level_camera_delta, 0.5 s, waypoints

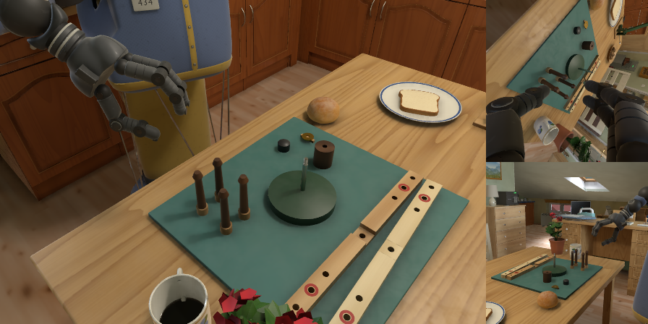R -152 367 555, 71 69 -9, 70 -72 2, 62, tips 0 -43 176, 15 42 178, -15 42 178. Camera 577, -1 65 76, 100 2 0

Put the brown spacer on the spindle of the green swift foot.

R678520558516514563499t500500500i500500499m500500499
